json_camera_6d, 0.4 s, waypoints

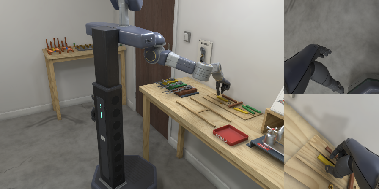R 547 -11 1742, 0 91 41, 80 -24 54, 10, tips 15 29 124, 15 65 125, 7 43 75, -10 40 66, -22 39 60. L -378 227 2212, 26 97 -1, 49 -14 -86, 96, tips 15 12 123, 21 -106 124, 4 -106 125, -13 -107 122, -28 -104 102. Base. Camera 1612, 0 -91 -41
{"right": {"position": [0.547, -0.011, 1.742], "rotation": [-0.594, -0.327, 0.735, 0.804, -0.241, 0.543], "gripper": 0.010, "thumb": [0.015, 0.029, 0.124], "index": [0.015, 0.065, 0.125], "middle": [0.007, 0.043, 0.075], "ring": [-0.010, 0.040, 0.066], "little": [-0.022, 0.039, 0.060]}, "left": {"position": [-0.378, 0.227, 2.212], "rotation": [0.832, -0.218, 0.511, 0.492, -0.138, -0.860], "gripper": 0.096, "thumb": [0.015, 0.012, 0.123], "index": [0.021, -0.106, 0.124], "middle": [0.004, -0.106, 0.125], "ring": [-0.013, -0.107, 0.122], "little": [-0.028, -0.104, 0.102]}, "base": [0.000, 0.000, 0.000]}

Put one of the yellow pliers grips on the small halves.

{"right": {"position": [0.550, -0.007, 1.756], "rotation": [-0.514, -0.357, 0.780, 0.858, -0.210, 0.469], "gripper": 0.010, "thumb": [0.014, 0.029, 0.124], "index": [0.015, 0.065, 0.125], "middle": [0.007, 0.043, 0.075], "ring": [-0.010, 0.040, 0.067], "little": [-0.021, 0.039, 0.060]}, "left": {"position": [-0.378, 0.227, 2.212], "rotation": [0.832, -0.218, 0.511, 0.492, -0.137, -0.860], "gripper": 0.096, "thumb": [0.015, 0.012, 0.123], "index": [0.021, -0.106, 0.124], "middle": [0.004, -0.106, 0.125], "ring": [-0.013, -0.107, 0.122], "little": [-0.028, -0.104, 0.102]}, "base": [0.000, 0.000, 0.000]}
